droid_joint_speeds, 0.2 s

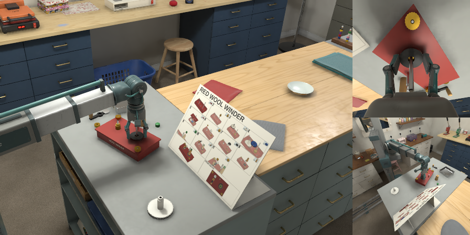R joints 68 94 123 123 0 -95 113, 312 -653 71, 0 0 -100, 2 100 0, 56. Torso joints 635. Base. Camera -911 -515 986, 80 -20 -56, -22 -98 4

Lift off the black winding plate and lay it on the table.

[0.00, 0.19, 0.008, 0.008, 0.00, -0.19, 0.00, 0.52, 0.000, 0.000, 0.000, 0.00]
